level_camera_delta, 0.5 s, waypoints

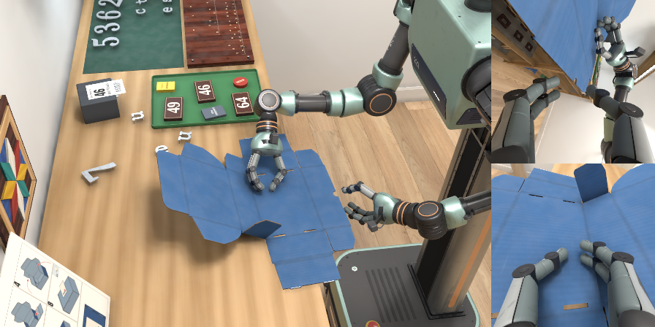R 54 1117 1073, -1 55 -83, -95 -26 -16, 17, tips 0 -16 144, 12 18 147, -12 18 146. L 274 1125 1030, -71 35 61, -27 -94 23, 40, tips 0 29 145, 12 -28 146, -12 -28 147. Base. Camera 1957, 0 69 72, 100 0 0

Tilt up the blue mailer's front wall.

R500511500503501499512t500489504i500500500m500500501 L498500498500501500499i500500500m500500499 B500500500
